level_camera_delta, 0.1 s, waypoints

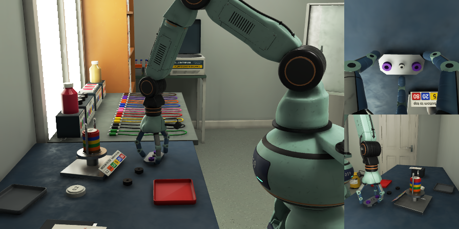R -66 493 1260, 0 100 0, -68 0 -73, 89, tips 0 -60 147, 51 31 147, -32 19 147. Base. Camera 516, 0 26 96, 100 0 0

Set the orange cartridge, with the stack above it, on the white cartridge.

R500470500500500500526t500495500i506502500m478512500 B501500500
